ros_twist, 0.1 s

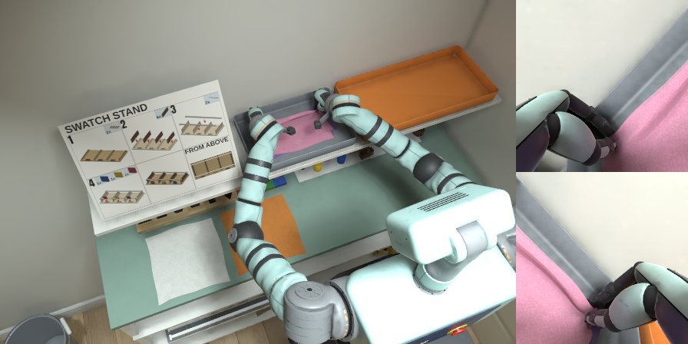R 646 -66 368, 26 0 -97, 97 0 26, 0, tips 13 32 105, 18 41 105, 4 40 106. L 655 138 367, 26 0 -97, -97 0 -26, 0, tips 13 -34 103, 17 -45 104, 3 -46 104. Base. Camera -154 376 1449, 51 -15 -85, -34 -94 -4

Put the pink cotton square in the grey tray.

right_twist: {linear: {x: -0.003, y: -0.001, z: -0.007}, angular: {x: 0.00, y: 0.00, z: 0.00}}
right_gripper: {position: 0.000}
right_thumb: {thumb_x: 0.000, thumb_y: 0.000, thumb_z: 0.000}
right_index: {index_x: 0.000, index_y: 0.000, index_z: 0.000}
right_middle: {middle_x: 0.000, middle_y: 0.000, middle_z: 0.000}
left_twist: {linear: {x: 0.002, y: -0.001, z: -0.005}, angular: {x: 0.00, y: 0.00, z: 0.00}}
left_gripper: {position: 0.000}
left_thumb: {thumb_x: 0.000, thumb_y: 0.000, thumb_z: 0.000}
left_index: {index_x: 0.000, index_y: 0.000, index_z: 0.000}
left_middle: {middle_x: 0.000, middle_y: 0.000, middle_z: 0.000}
cmd_vel: {linear: {x: 0.000, y: 0.000}, angular: {z: 0.00}}
